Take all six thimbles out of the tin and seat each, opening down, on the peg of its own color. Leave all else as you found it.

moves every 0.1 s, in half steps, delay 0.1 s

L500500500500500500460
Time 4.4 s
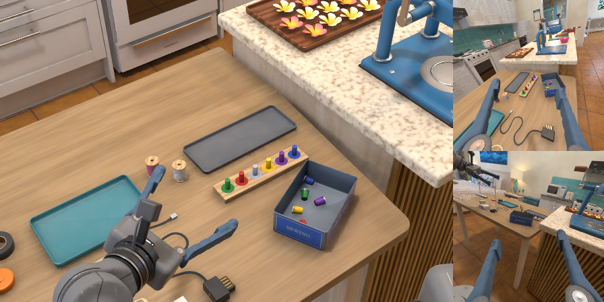C543 R634699416412518544537466586124e699701305 L487676411544524586579535450124e463690276

L490496513505494503460
L473490533512486507460
L450470559527474510500
L431446578541462509460e554578561
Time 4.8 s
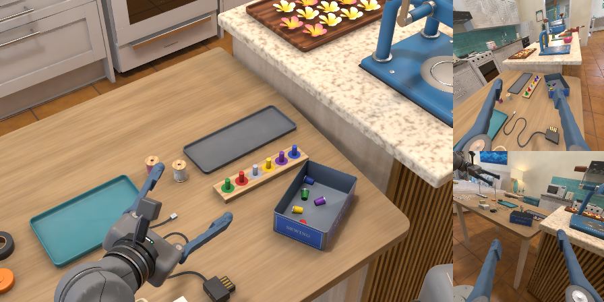C543 R634699416412518544537466586124e699701305 L484675414540522589580538454103e463691277

L425416581555454506460e585602580
L427392573566452500460e611614598
L433372553573450496460
L440358533578450491478
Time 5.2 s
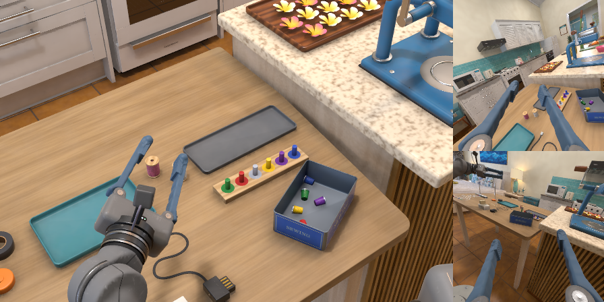C543 R634699416412518544537466586124e699701305 L473662426517493598586549488036e474704288

L448358513581448491500
L463368496580446493500
L494390491572446504500
L533416497558450519500
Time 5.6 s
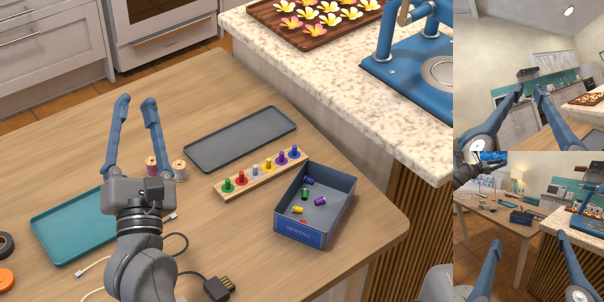C543 R634699416412518544537466586124e699701305 L465639429489451587585541533023e495718307

L575440504546454535500
L612456508536462548500
L636468511530470558500
L649480514522478563500
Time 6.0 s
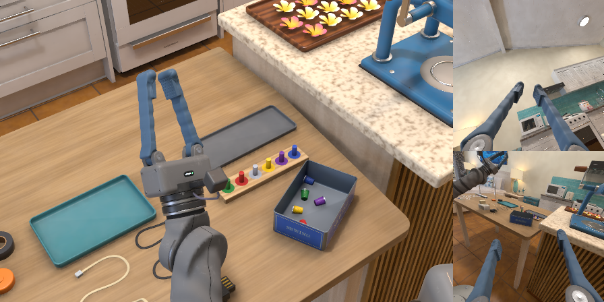C543 R634699416412518544537466586124e699701305 L477629430482428567564543563023e495718313

L651496522515482568500
L651514534505484571500
L648522534506486574500
L645526528510488576500e435464540
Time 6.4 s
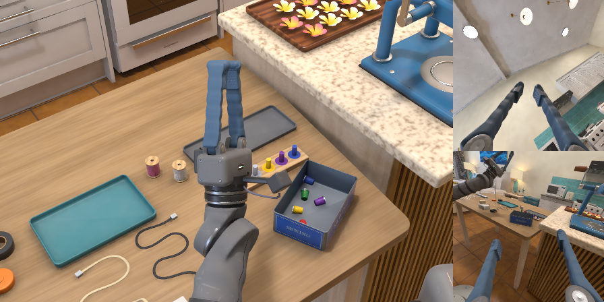C543 R634699416412518544537466586124e699701305 L502628433504420560537557573023e486715319

L646522507522492575500e428456545
L647518482535500573500e424446552
L648524462544510574500e415434558
L642540451547518576500
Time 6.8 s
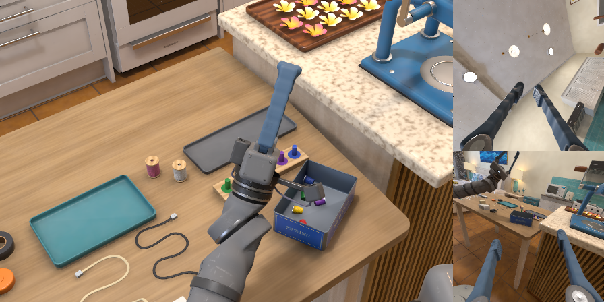C543 R634699416412518544537466586124e699701305 L526632434535420550510556583023e476709326

L635562452546524578500
L626582455542528580500
L613602461536530583500
L598618466532530585500
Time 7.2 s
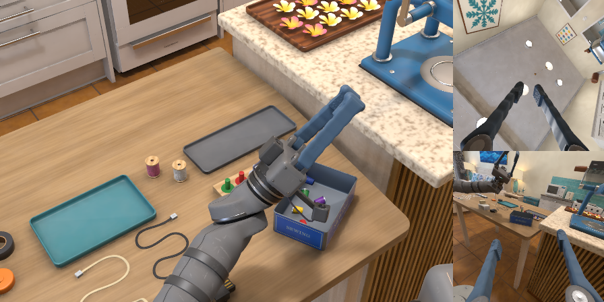C543 R634699416412518544537466586124e699701305 L548642426571434523501534594023e464697336

L581634479527528589500
L564644492523526592500
L544652508518522593500
L525654525511516593500
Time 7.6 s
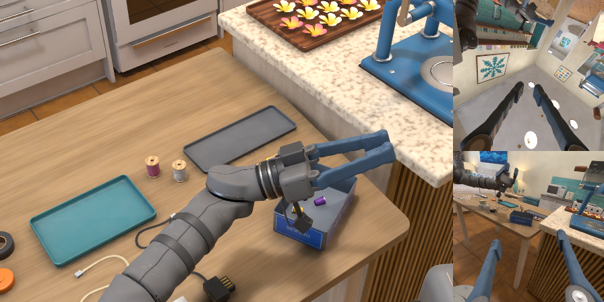C543 R634699416412518544537466586124e699701305 L562663422596473502504520598023e456683348

L504652543506508593500
L488646558504500594500
L472634577505490592500
L458620592506480590500e508418564
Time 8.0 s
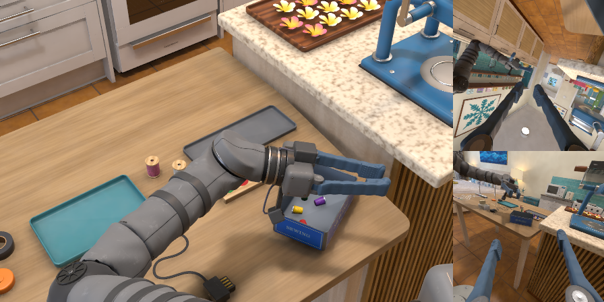C543 R634699416412518544537466586124e699701305 L563688429597524497499517598023e454669360

L447602606509470585500
L440584618512462580500
L439562615516460569500
L447540601518464555500
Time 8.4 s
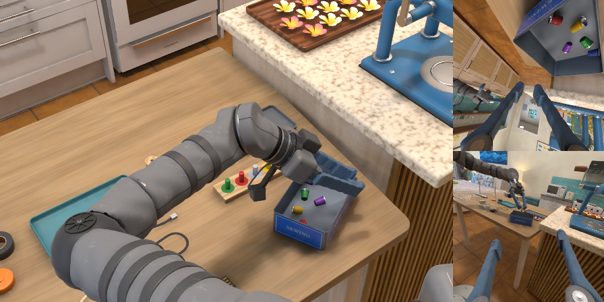C543 R634699416412518544537466586124e699701305 L555706446575565513477507597023e455656370

L462522573515474537500
L479510541510484522500
hold
hold
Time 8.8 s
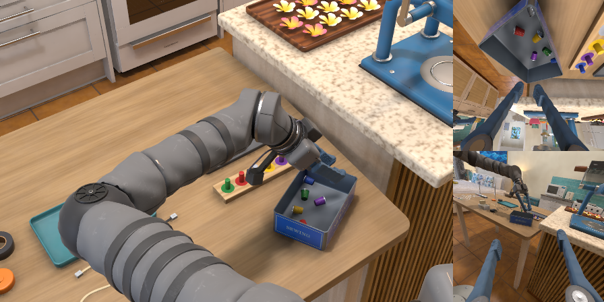C543 R634699416412518544537466586124e699701305 L549710457557577528463494593023e458649376

hold
hold
hold
L500504500
L494526501
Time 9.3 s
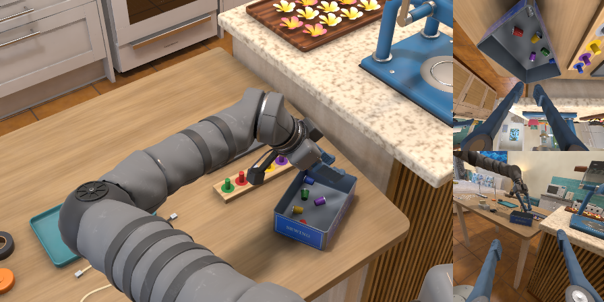C543 R634699416412518544537466586124e699701305 L549710458556578529462493592023e458648376

L492552502498502499500
L489582503
L489596503
L492590502
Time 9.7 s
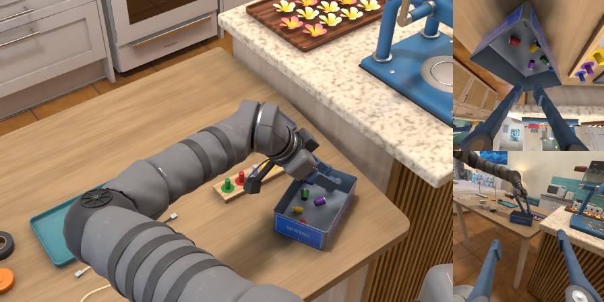C543 R634699416412518544537466586124e699701305 L547718458557578527463494593023e459652376

L496572500
L497550501501500503500
L500532500
L500518500
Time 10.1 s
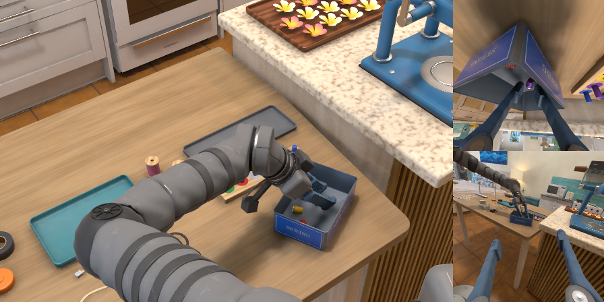C543 R634699416412518544537466586124e699701305 L546730458557578527464494593023e461658376

L500508500500500500500
hold
L500502500500500500487
hold
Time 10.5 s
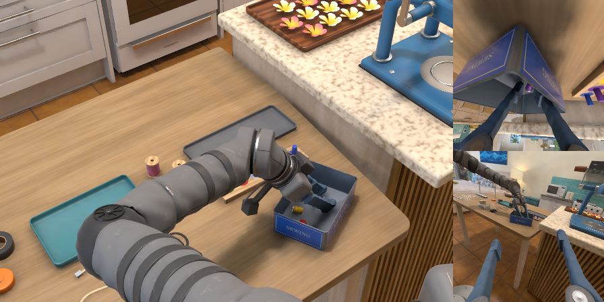C543 R634699416412518544537466586124e699701305 L547731458556578527464494593023e462659376

hold
hold
hold
hold
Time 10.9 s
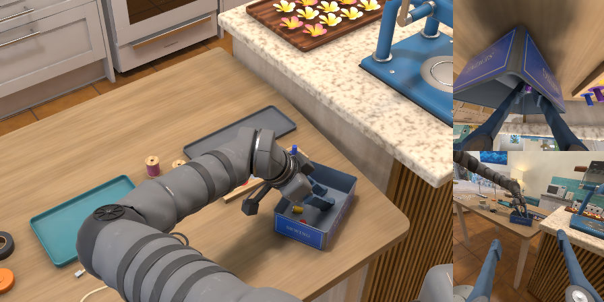C543 R634699416412518544537466586124e699701305 L547732458556578527464494593015e462659376

L500500500500500500494
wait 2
L498484499505506515500
L498468499509514531500
L493446507516526554500
L484436518518534570500e543384568
L470436538520544583500
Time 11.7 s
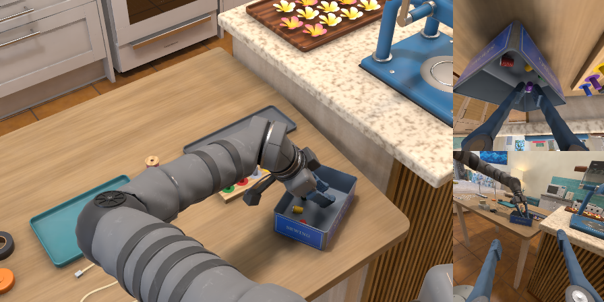C543 R634699416412518544537466586124e699701305 L546728458547584528471485595015e463653379

L459444555520548590500
L452456567520552594500
L450464575520554597500
L446472580521554600500
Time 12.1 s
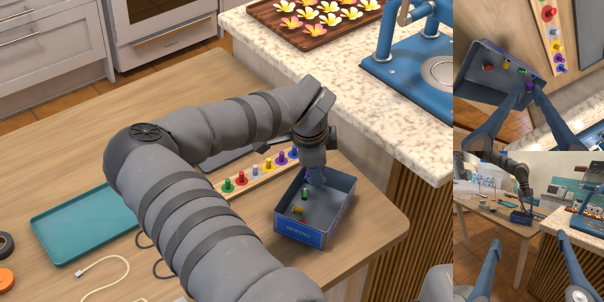C543 R634699416412518544537466586124e699701305 L541718465512595530508469595015e474634391

L444480583522550602500
L443494582521546604500
L446508580521540604500
L458524561517530590500
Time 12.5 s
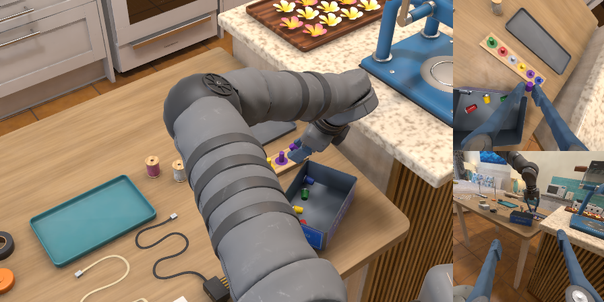C543 R634699416412518544537466586124e699701305 L532715478471586543551476582015e495623400

L474534538513520574500
L489530519508510547500
hold
hold
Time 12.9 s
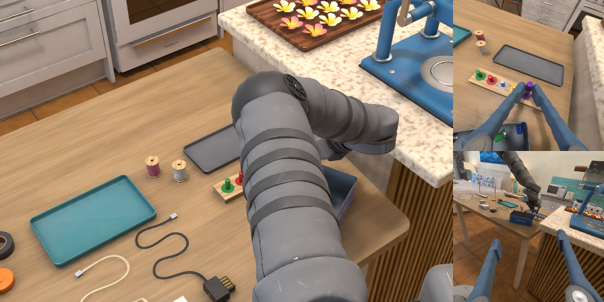C543 R634699416412518544537466586124e699701305 L526720486445563555569497573015e515628405

hold
hold
L501516498499502502500
L501528498496502502500
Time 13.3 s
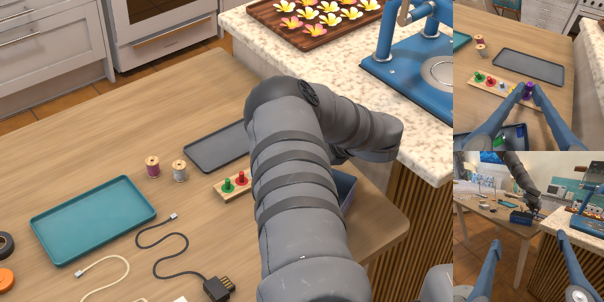C543 R634699416412518544537466586124e699701305 L526721486443560556569499572015e517629405

L501532498
L500528500
L500524500500502500500e509514501
L500524500
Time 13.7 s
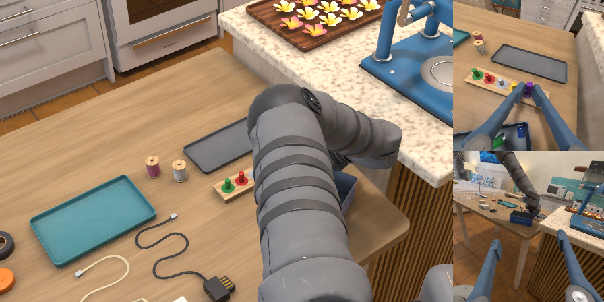C543 R634699416412518544537466586124e699701305 L527725486442560555570501572015e518633405

L500518500
L500510500
hold
hold
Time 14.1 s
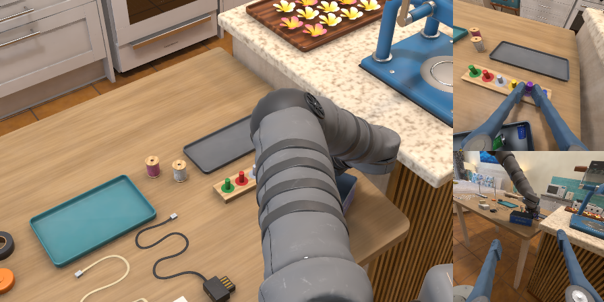C543 R634699416412518544537466586124e699701305 L527728486443560556570501571015e519634405

L500500500500500500510
L500500500500500500504
hold
hold
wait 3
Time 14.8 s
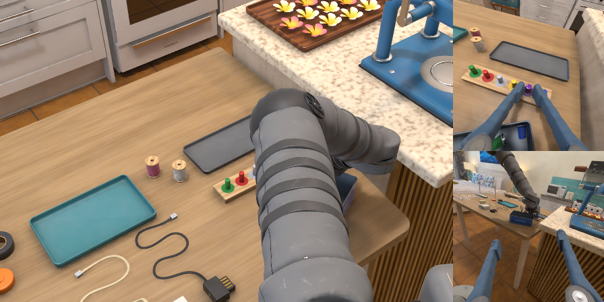C543 R634699416412518544537466586124e699701305 L526728486443560556570501571019e519634405

hold
L499476497
L501452491496502502500
L504428467484512514500
L508424444465524526500
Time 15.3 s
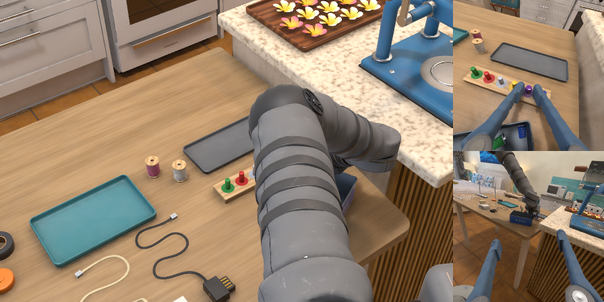C543 R634699416412518544537466586124e699701305 L526725486443560556570501571019e519632405

L507436431445540544500
L504450432429552555500e510426492
L504466437418562560500e510444492
L503472438414566560500e502458492
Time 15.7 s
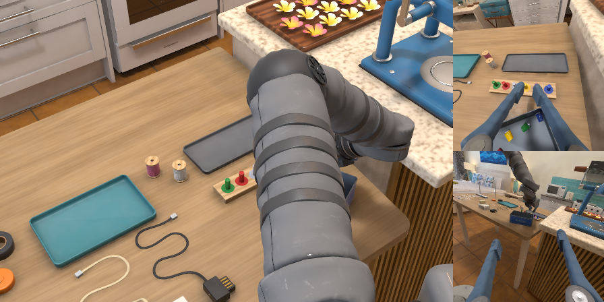C543 R634699416412518544537466586124e699701305 L528714476441562552579532552019e519617404

L503474441411568558500e497468493
L504476444412568556504e499472494
L505478447411568553500e499476494
L506480445410568551500e500480496
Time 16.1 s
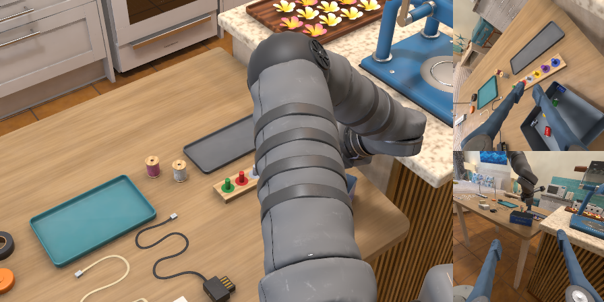C543 R634699416412518544537466586124e699701305 L528709467438565544571570496019e518611403

L506484448408570547500e503482495
L506490448407572544500e499488497
L508502453407572541500e508494498
L507516458408572540500e508510502
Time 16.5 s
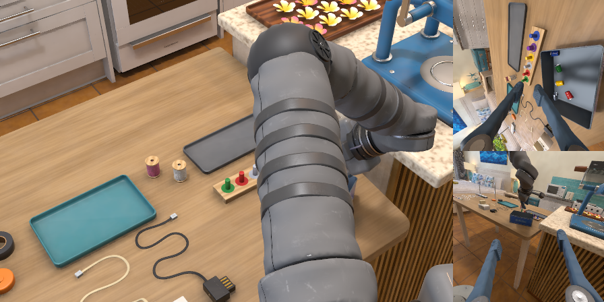C543 R634699416412518544537466586124e699701305 L530707458435568535537568436023e518607402

L506530471407574537500e507530507
L503542483409572533500e508542510
L501542494419564525500e511542509
L503538499435552519500e506542509
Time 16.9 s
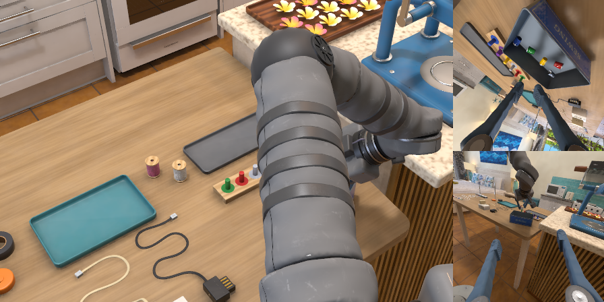C543 R634699416412518544537466586124e699701305 L530710452433570526492527404023e520611403

L502524501458534512500e501530506
hold
hold
hold
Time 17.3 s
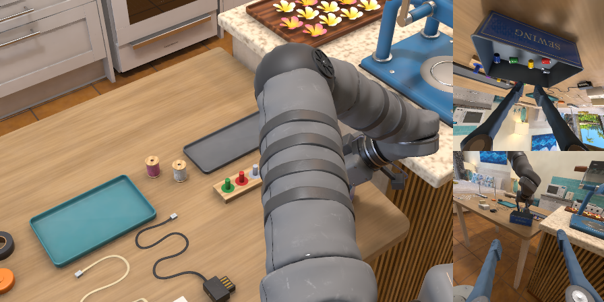C543 R634699416412518544537466586124e699701305 L531715452432571520468497405023e521616404

hold
L499522502
L501542503
L499562502
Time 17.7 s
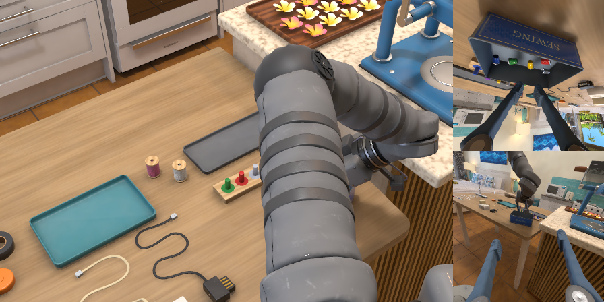C543 R634699416412518544537466586124e699701305 L531717452432571520467496406023e521617404

L499568502500502500500
L497562501
L499550502501502498500
L500536500
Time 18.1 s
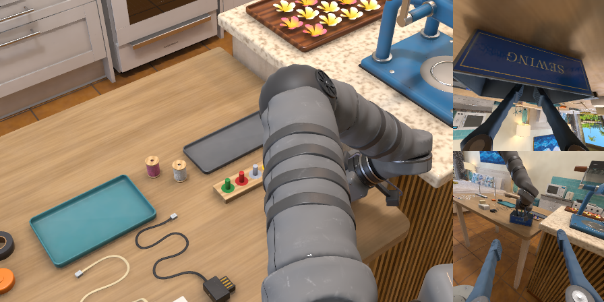C543 R634699416412518544537466586124e699701305 L530727453432571520467496406023e522625405

L500524500
L500514500
hold
hold
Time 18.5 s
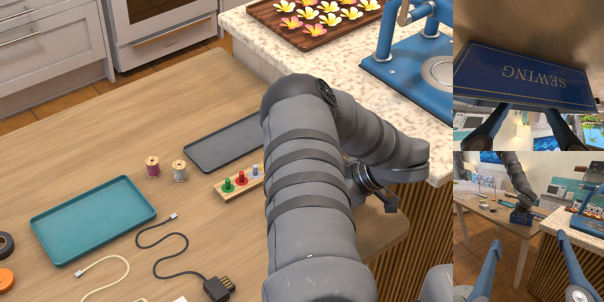C543 R634699416412518544537466586124e699701305 L530731453433571521467496406023e523629405

L500502500500500500487
hold
hold
hold
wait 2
